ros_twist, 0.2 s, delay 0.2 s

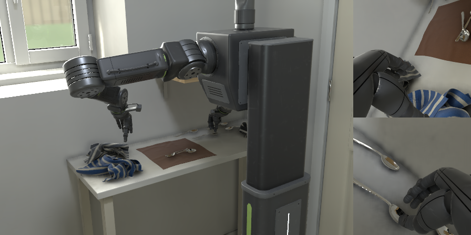R 523 -235 836, 12 -2 -99, 98 -14 13, 17, tips 12 24 105, 20 54 106, 5 55 105, -8 34 56, -18 32 50. L 382 281 951, 0 0 -100, -82 57 0, 81, tips 13 10 103, 18 -89 104, 3 -90 105, -11 -90 102, -24 -88 86. Base. Camera -877 833 1420, 82 -50 -29, -53 -85 -3

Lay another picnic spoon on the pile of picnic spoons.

right_twist: {linear: {x: 0.000, y: 0.000, z: 0.000}, angular: {x: 0.00, y: 0.00, z: 0.00}}
right_gripper: {position: 0.045}
right_thumb: {thumb_x: 0.000, thumb_y: 0.000, thumb_z: 0.000}
right_index: {index_x: 0.000, index_y: 0.000, index_z: 0.000}
right_middle: {middle_x: 0.000, middle_y: 0.000, middle_z: 0.000}
right_ring: {ring_x: 0.000, ring_y: 0.000, ring_z: 0.000}
right_little: {little_x: 0.000, little_y: 0.000, little_z: 0.000}
left_twist: {linear: {x: 0.000, y: 0.000, z: 0.000}, angular: {x: 0.00, y: 0.00, z: 0.00}}
left_gripper: {position: 0.081}
left_thumb: {thumb_x: 0.000, thumb_y: 0.000, thumb_z: 0.000}
left_index: {index_x: 0.000, index_y: 0.000, index_z: 0.000}
left_middle: {middle_x: 0.000, middle_y: 0.000, middle_z: 0.000}
left_ring: {ring_x: 0.000, ring_y: 0.000, ring_z: 0.000}
left_little: {little_x: 0.000, little_y: 0.000, little_z: 0.000}
cmd_vel: {linear: {x: 0.000, y: 0.000}, angular: {z: 0.00}}
